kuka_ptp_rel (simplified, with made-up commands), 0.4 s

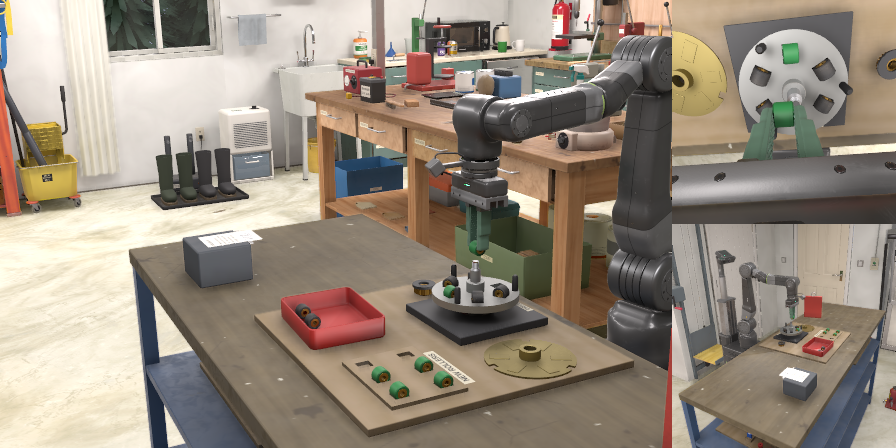R joints -14 13 80 0 87 9, 469 36 1248, 1 0 -100, 8 -100 0, 19. Torso joints 527. Base. Camera 1196 1336 1705, -32 -91 -27, -94 34 -3

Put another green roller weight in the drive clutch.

PTP_REL {A1 0.82, A2 -5.10, A3 12.47, A4 0.00, A5 -7.36, A6 -0.82}
GRIP(0.0)
